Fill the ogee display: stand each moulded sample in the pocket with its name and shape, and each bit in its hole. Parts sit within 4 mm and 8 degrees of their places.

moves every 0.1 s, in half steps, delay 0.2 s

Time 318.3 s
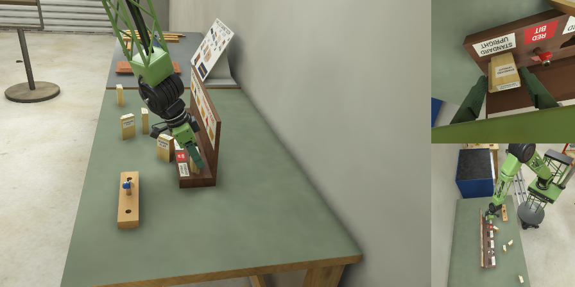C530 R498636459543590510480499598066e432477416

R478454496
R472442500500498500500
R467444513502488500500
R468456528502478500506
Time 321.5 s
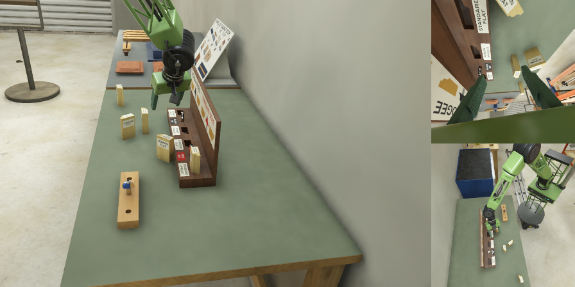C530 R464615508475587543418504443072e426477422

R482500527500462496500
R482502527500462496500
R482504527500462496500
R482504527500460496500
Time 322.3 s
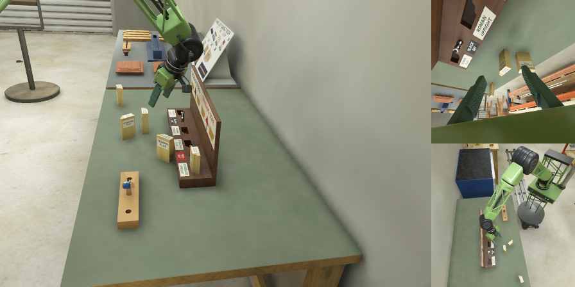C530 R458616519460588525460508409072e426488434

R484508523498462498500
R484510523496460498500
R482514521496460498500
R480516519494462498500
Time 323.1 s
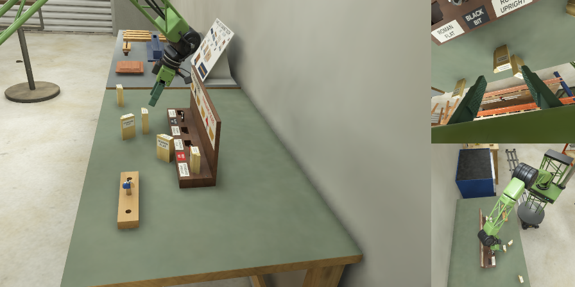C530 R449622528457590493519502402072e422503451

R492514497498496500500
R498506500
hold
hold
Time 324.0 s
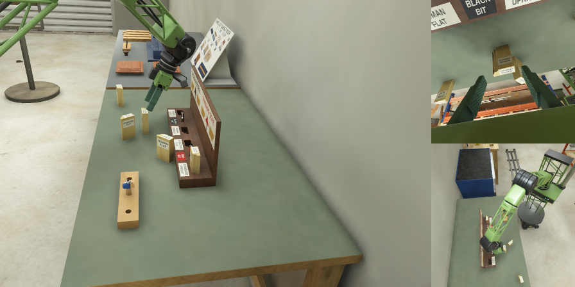C530 R447626529458590490524500403072e421506454

R472554494
R476548494
R484532495500502500469
R492512497
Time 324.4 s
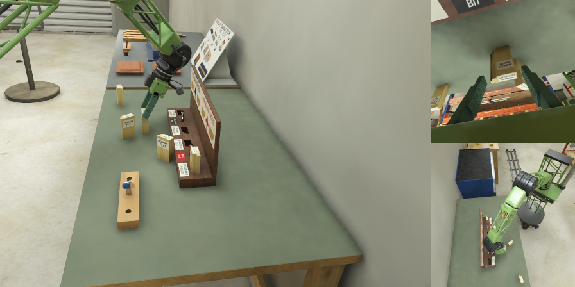C530 R442636528458590489524500403072e420509457

R498502500
hold
hold
hold
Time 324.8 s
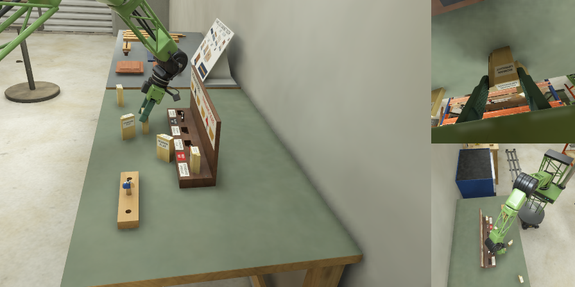C530 R441638527458590490523500403051e420509457

hold
hold
R500486500
R500472500500502500500
R500464502500514500500
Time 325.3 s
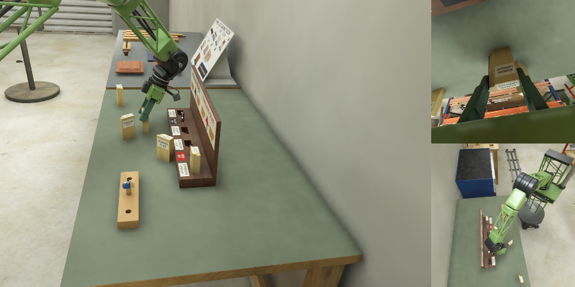C530 R441637527457590490523500403051e420508457

R502464504500528502500
R504468504500536502500
R504474504500538500500
R504478504500540500500
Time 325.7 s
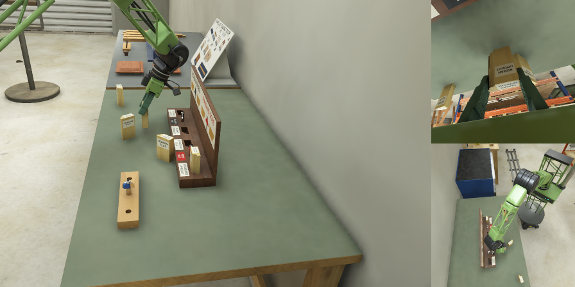C530 R441630528456590497506500400051e420503452

R508478505500540500500
R510480503500540500500
R510480505500538500500
R512478503500538500500
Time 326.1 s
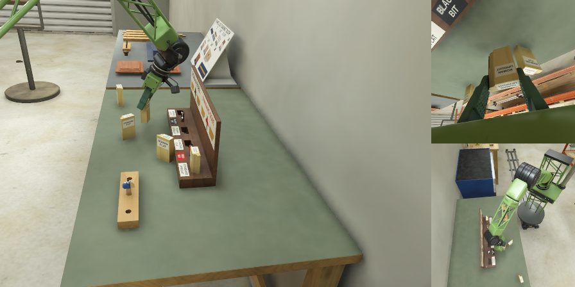C530 R442626529457590510477500403051e420496447

R514482503500538500500
R516482501500540500500
R518482501500540498500
R520486502500540498500
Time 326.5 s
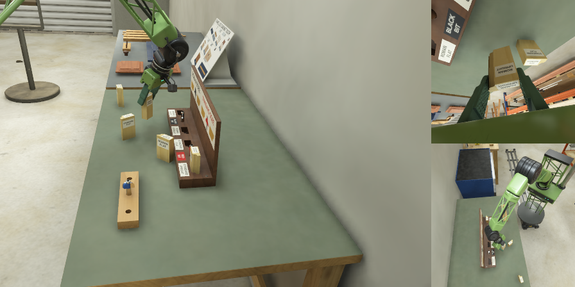C530 R445621529462590522450500413051e419491442

R520488502500538500500
R522488500500538500500
R524490500500540500500
R524490500500540500500
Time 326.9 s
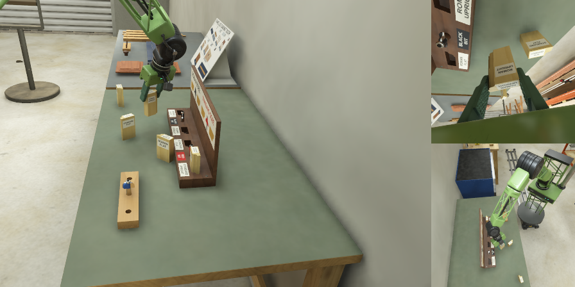C530 R450619529470590532427500431051e418486438

R524490498500538500500
R524492498500538500500
R526494498500540500500
R526498498500540500500
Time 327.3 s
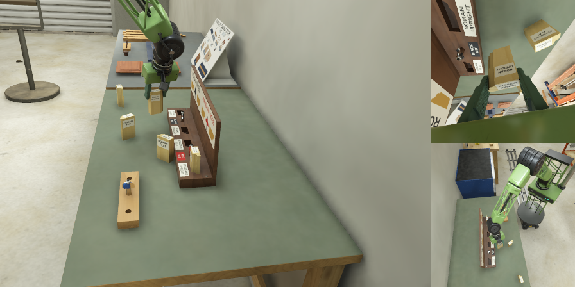C530 R455617529481590540409499459051e417482435

R526496498500540498500
R526496498500538498500
R526498496500538500500
R528500496500540500500
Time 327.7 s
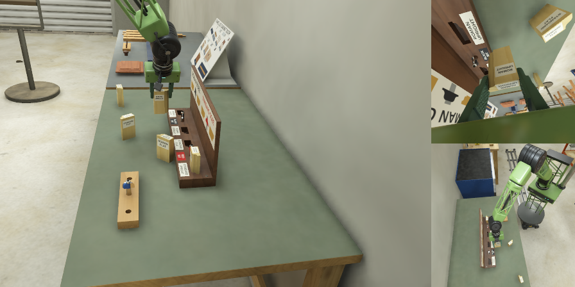C530 R460616529493590543401500483051e416480433

R526500496500540500500
R525500494500538500500
R527502494500538500500
R526502496500536500500
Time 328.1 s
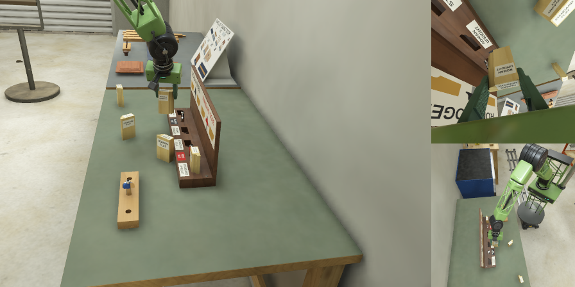C530 R466616528505590544401499512051e415479432

R522502496498534500500
R521502494498532500500
R520502496500530498500
R520502496500528498500
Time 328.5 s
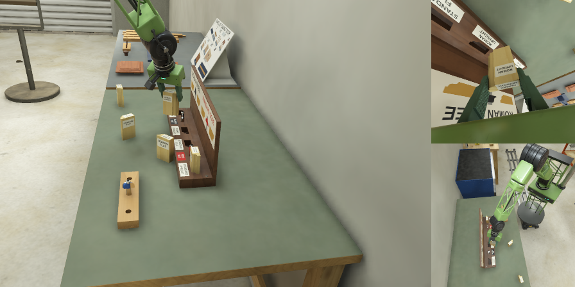C530 R471617526516590541407499537051e414479433

R518504495500526500500
R517504493500526500500
R517504493500526500500
R516504495500526500500
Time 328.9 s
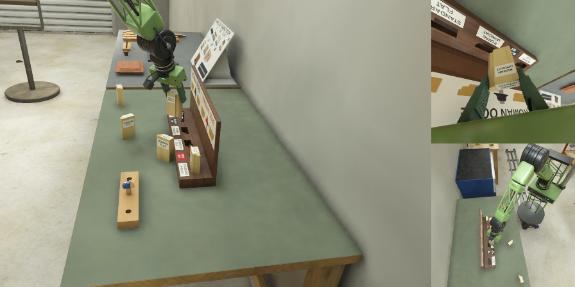C530 R475617525524590537416500554051e413479434

R516504495500526500500
R516506495500528500500
R517506493500528500500
R517508493500530500500
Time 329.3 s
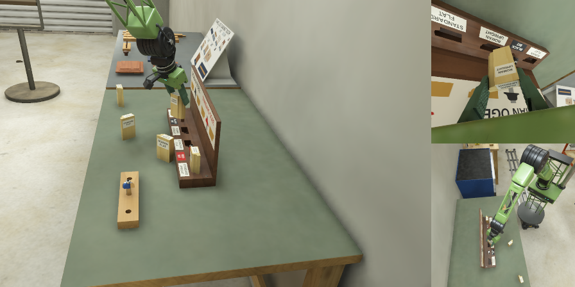C530 R479618524530590532428500569051e413480436

R517508493500534500500
R519512493500536500500
R519514491500538500500
R517518491500540500500
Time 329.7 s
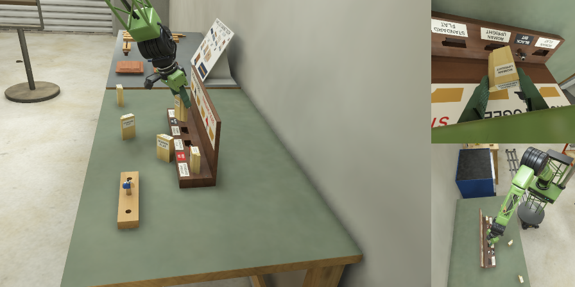C530 R482620523537590524446500584051e413483438

R515518493500540500500
R513524493500536500500
R511528493500530500500
R506528496500518500500
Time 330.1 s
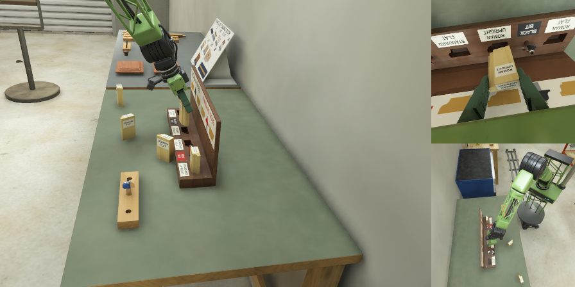C530 R486624521542590513472499596051e414487443

R502524498498508500500
R500512500
hold
R500500500
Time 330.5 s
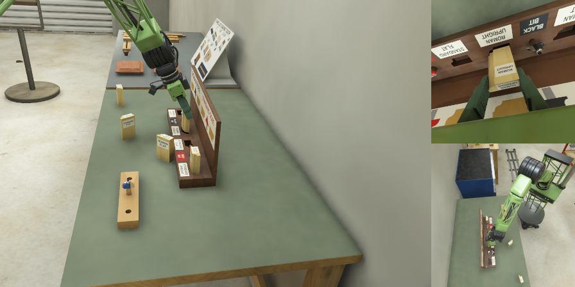C530 R486629520543590508481500598051e415491446

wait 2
R498502500500500498500
R496502500500502496500
R496502500
R498502500
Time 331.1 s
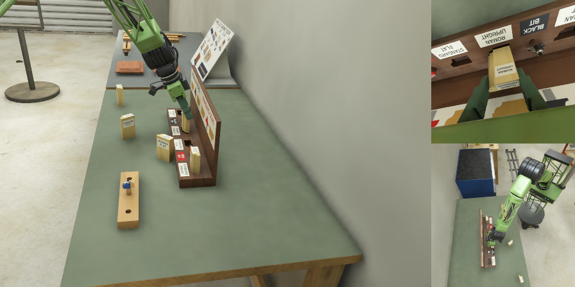C530 R486630520544590508481500598051e415491446

R500504500
R500506500
R500508500
R500508500
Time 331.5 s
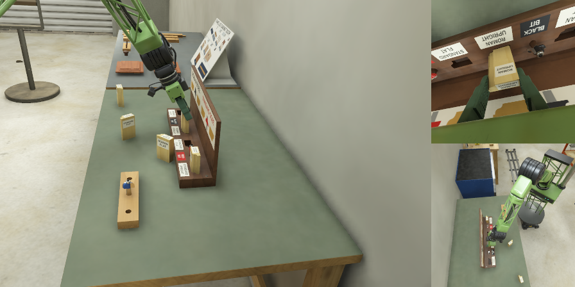C530 R486631520544589508481501598051e415492446

hold
hold
hold
R500508500
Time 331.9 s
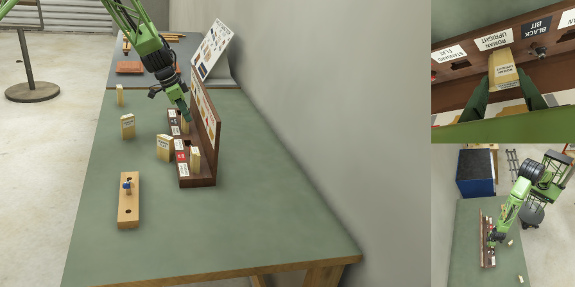C530 R486632520544589508481500598051e415492447

R500514500
R500518500
R500514500
R500510500
R500506500500500500515
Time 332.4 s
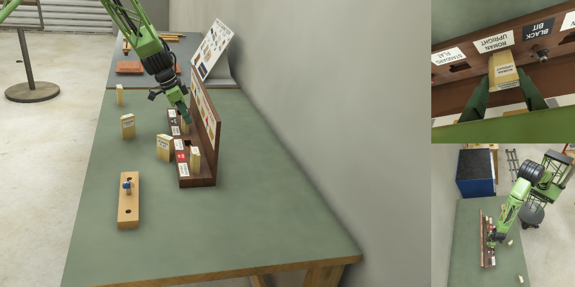C530 R486634520544589508481501598051e416494448

hold
R500502500
hold
hold
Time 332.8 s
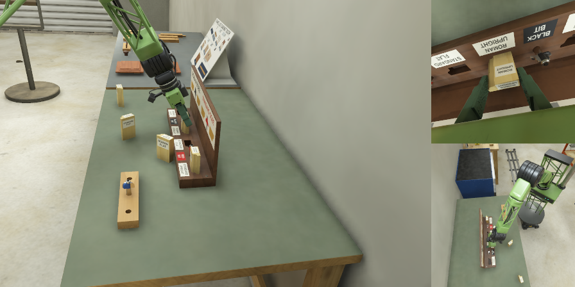C530 R486635520544589508481500598066e416495448

hold
hold
hold
hold
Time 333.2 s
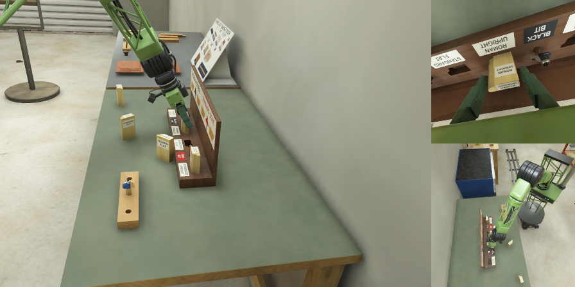C530 R486636520544589508481500598066e416495448

R494488500
R486474497
R477454492500502500500
R471446486500506500500
R475454482500518500500
R484472479500532500506
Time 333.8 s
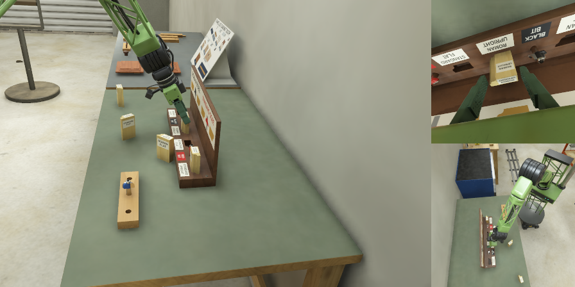C530 R481628519544589507483500599066e411488445

R488488477500538502500
R488490475500540502500
R490488475500540502500
R490492475498538502500
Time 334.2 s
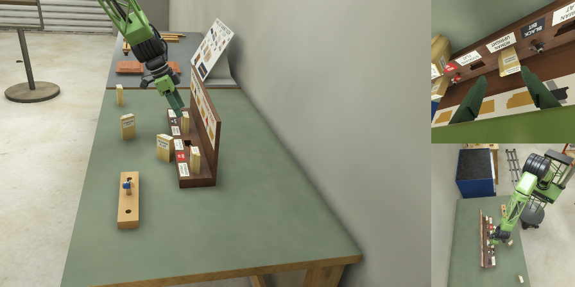C530 R479623515544590498505500600072e408486445

R490496473498538502500
R490496473500540502500
R490496473500540502500
R490498471500538502500
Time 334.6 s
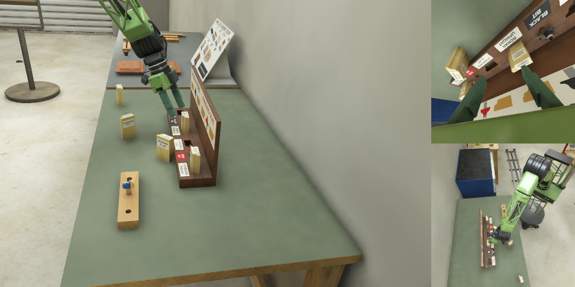C530 R476622509541590485533501594072e408486445

R490500471500538500500
R490500473500540500500
R488500475500540502500
R490500473500538502500
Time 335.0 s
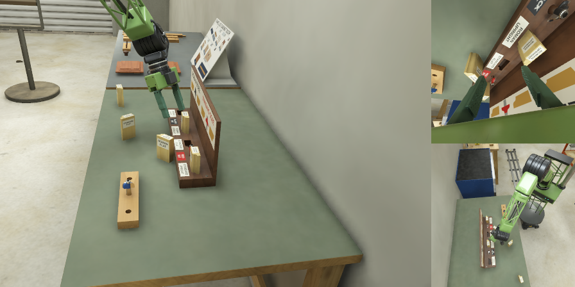C530 R474621503534590475559500581072e409487445

R490500473500538502500
R490500473500538502500
R490502475500540502500
R490502475500540502500
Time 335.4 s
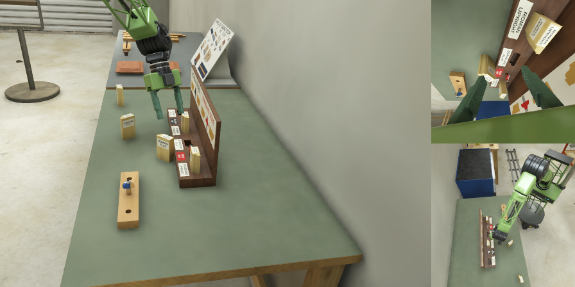C530 R471621497523591465581501558072e411488444

R490502475500540502500
R490502475500538502500
R490502475502538500500
R490502475502538500500
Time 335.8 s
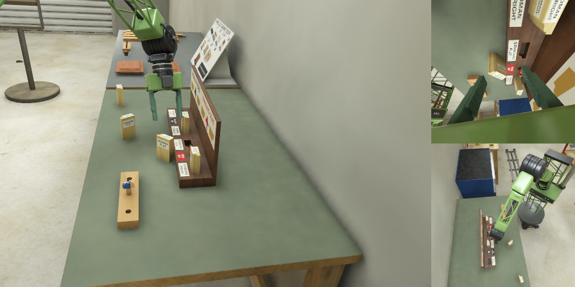C530 R469622492511591461595502532072e415488443

R490502475502540502500
R492504477500540502500
R492504477500538502500
R492504477502538500500
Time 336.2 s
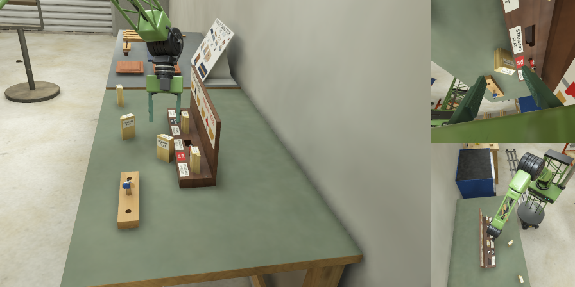C530 R467622487500592460600502507072e418488440

R494504477502540500500
R496504480500540500500
R500510480500538502500
R501510482502536502500
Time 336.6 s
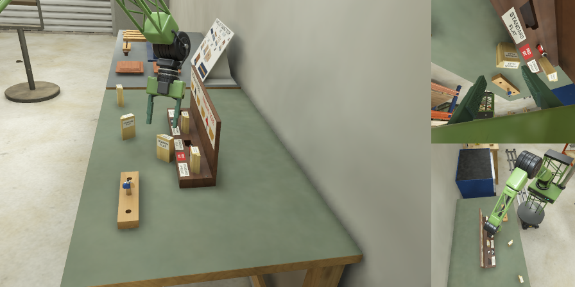C530 R466623482489592462598503478072e422487437

R507512487502528500500
R511514493500518500500
R508510499500510500500
hold
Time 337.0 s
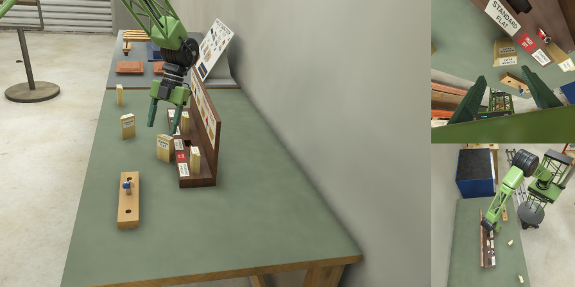C530 R466625479480592467590503456072e426488435

R500498500
hold
hold
hold
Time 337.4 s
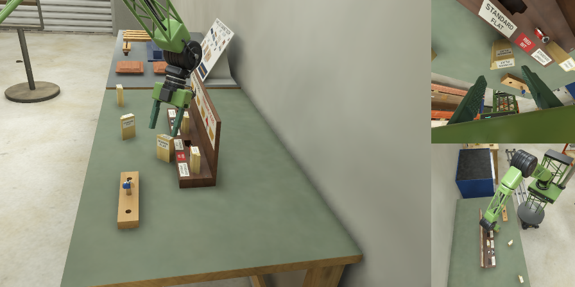C530 R467626479479592467588503453072e427489434

R500512500
R500526500
R500546500
R500556498
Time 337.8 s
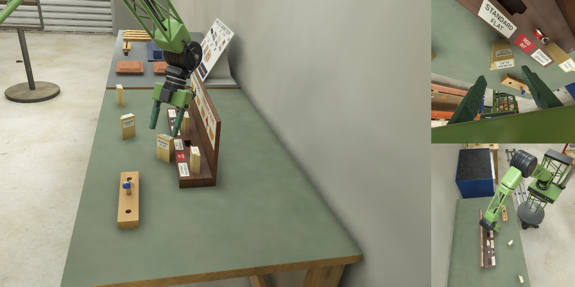C530 R467629479479592467588503453072e428490435

R500550500
R500532500500500500469
hold
R502502500
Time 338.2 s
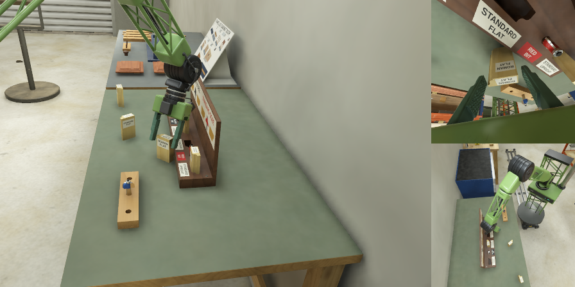C530 R467638479479592467588503454070e430495439

hold
R500498500
hold
hold
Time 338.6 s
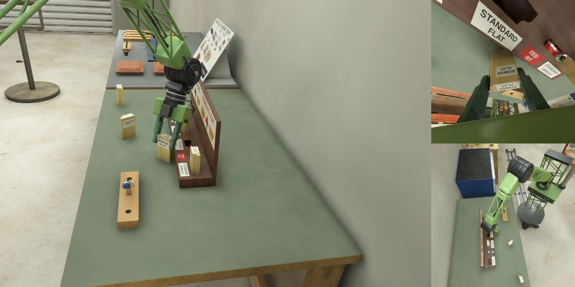C530 R467638479479592467588503454052e431496439

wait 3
R500486500
R500470500500498500500
R502450502500488500500
R504438506500478500500
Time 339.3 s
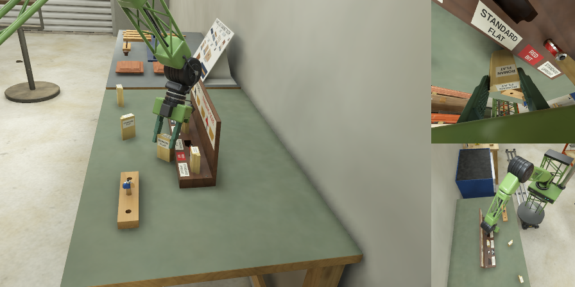C530 R467636479480592467589503454052e430494438

R503438510500470500500
R505446512498464500500
R506452521498460500500
R506454527500460500500
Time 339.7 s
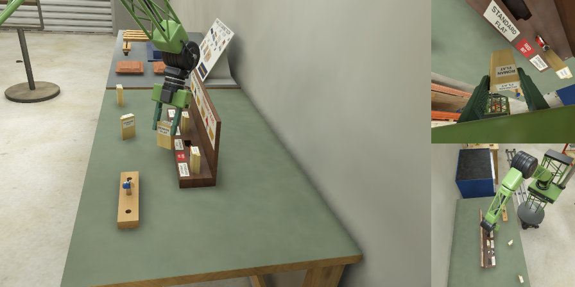C530 R468625480485592464595503470052e424488436

R505460533500462500500
R507466537500462500500
R509470543500462500500
R508474547500462498500
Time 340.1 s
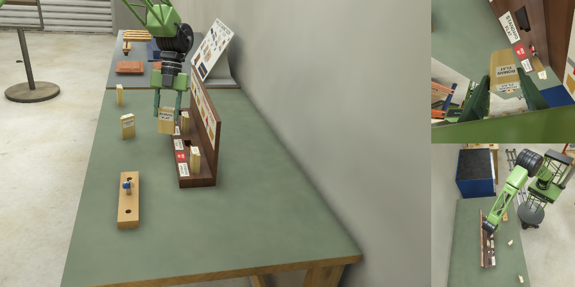C530 R470615486496592461600504498052e418485438

R508482551500460498500
R508486553500460500500
R508490555500462500500
R508494553500462500500
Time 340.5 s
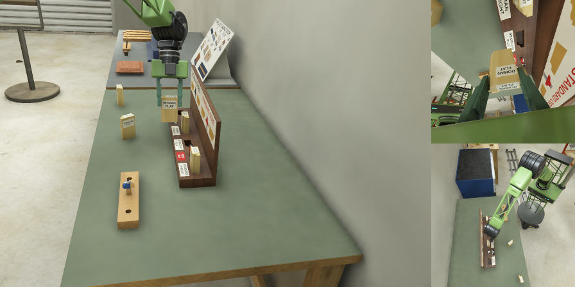C530 R471610496508592462596503527052e414487442

R508498555500460500500
R508498555500460500500
R508500555500462498500
R506500557502462498500
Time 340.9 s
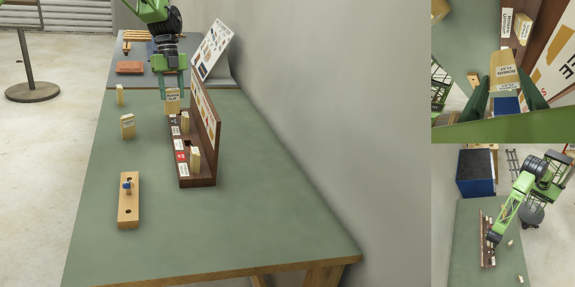C530 R473609508518592465584504554052e411490447

R505500559502462500500
R508500557500462500500
R509500557500460500500
R506500557500460500500
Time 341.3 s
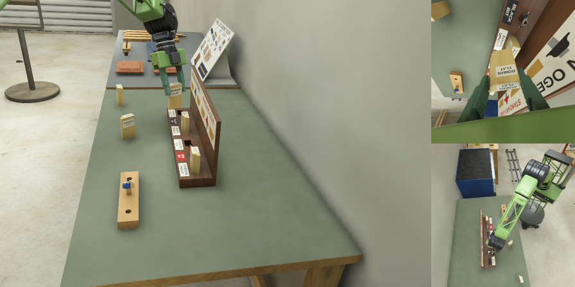C530 R475609520527592472566503575052e409493451

R506502557500462500500
R506506557502462498500
R506510557502460500500
R504510556500460500500
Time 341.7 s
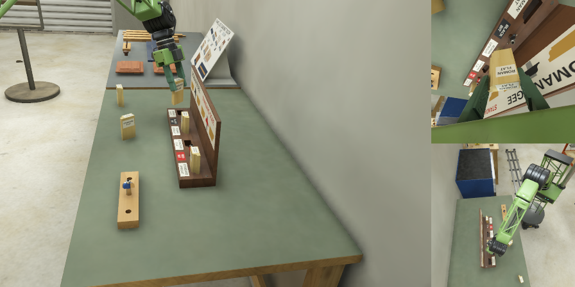C530 R476609532534592480542504591052e407497455

R506514557500462500500
R504518554502462500500
R504526550502462500500
R502530548500460500500
